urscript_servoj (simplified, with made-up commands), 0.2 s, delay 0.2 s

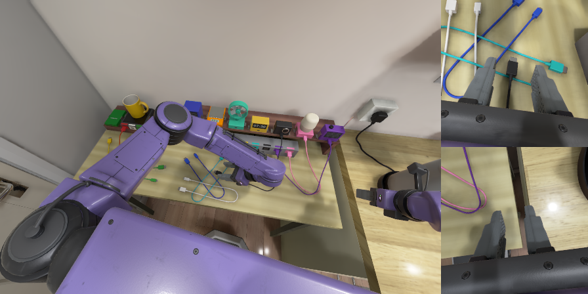R joints 55 109 109 136 59 57 14, 401 -388 147, 43 5 -90, 12 -99 0, 28. L joints 84 0 63 90 19 147 115, 397 82 56, 11 76 -64, 99 -15 0, 48. Torso joints 827. Base. Head 16 57. Camera 117 19 680, 52 15 -84, 28 -96 0
right: servoj([0.9656, 1.9049, 1.8937, 2.3777, 1.0272, 0.9932, 0.2433])
right: rq_move(179)
left: servoj([1.4622, 0.0042, 1.0909, 1.5625, 0.3281, 2.5683, 2.0037])
left: rq_move(124)
set_torso([0.827])
set_base([0.000, 0.000, 0.0000])
set_head([0.2795, 0.9991])

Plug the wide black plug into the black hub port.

right: rq_move(177)
left: servoj([1.4096, 0.0688, 1.0667, 1.5838, 0.2839, 2.5050, 2.0313])
left: rq_move(189)
set_base([0.000, 0.000, 0.0002])
